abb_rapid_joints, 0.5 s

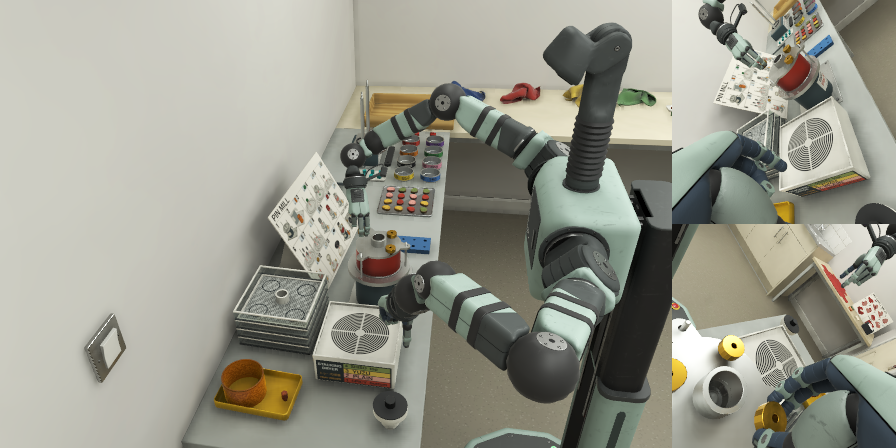R joints 119 24 7 71 -31 -62 -94, 531 -222 246, 1 0 -100, -26 97 -1, 19, tips 13 22 104, 20 55 105, 5 54 105, -8 35 47. L joints 132 72 56 132 48 -13 -85, 389 197 294, 0 0 -100, -49 87 0, 41, tips 13 -2 104, 12 -76 106, 5 -37 63, -8 -34 56. Torso joints 817. Base. Camera 303 1048 1118, 19 -81 -55, -98 -20 -5
T_ROB_R: MoveAbsJ [119.4,23.6,7.2,71.2,-30.9,-62.4,-93.9], vmax, fine, tool0;
T_ROB_R: g_MoveTo 19.2;
T_ROB_R: Set_thumb [12.8,22.4,104.1];
T_ROB_R: Set_index [19.8,54.6,105.1];
T_ROB_R: Set_middle [5.0,54.0,105.3];
T_ROB_R: Set_ring [-8.4,35.0,47.2];
T_ROB_L: MoveAbsJ [132.0,71.9,55.6,131.9,48.3,-12.7,-85.3], vmax, fine, tool0;
T_ROB_L: g_MoveTo 41.2;
T_ROB_L: Set_thumb [12.9,-2.4,104.4];
T_ROB_L: Set_index [12.5,-75.8,105.6];
T_ROB_L: Set_middle [5.1,-36.6,62.5];
T_ROB_L: Set_ring [-8.4,-34.0,55.5];
Set_torso [816.7];
Set_base [0.0,0.0,0.0];

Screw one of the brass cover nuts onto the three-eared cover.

T_ROB_R: MoveAbsJ [103.9,10.7,15.2,42.6,-43.3,-101.2,-118.6], vmax, fine, tool0;
T_ROB_R: g_MoveTo 4.8;
T_ROB_R: Set_thumb [14.5,41.5,97.9];
T_ROB_R: Set_index [18.9,45.4,102.3];
T_ROB_R: Set_middle [5.3,44.3,101.3];
T_ROB_R: Set_ring [-8.3,36.0,47.2];
T_ROB_L: MoveAbsJ [132.1,72.0,55.6,132.1,48.4,-12.6,-85.3], vmax, fine, tool0;
T_ROB_L: g_MoveTo 41.1;
T_ROB_L: Set_thumb [12.6,-2.5,104.0];
T_ROB_L: Set_index [12.6,-75.3,105.6];
T_ROB_L: Set_middle [5.1,-36.6,63.2];
T_ROB_L: Set_ring [-8.4,-34.0,54.8];
